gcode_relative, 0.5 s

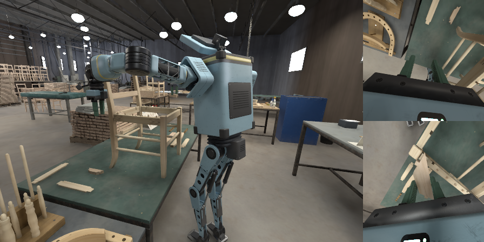R 474 0 1134, 1 0 -100, 9 100 0, 34. L 262 666 1073, -1 0 -100, 69 -72 0, 43. Base. Camera -662 888 1253, 73 -63 -24, -65 -76 2

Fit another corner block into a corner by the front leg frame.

T1 G91 G1 X0.0 Y0.0 Z0.0 A0.0 B0.0 C0.0 S0.3
M100 (base) -27.7 52.1 -3.5
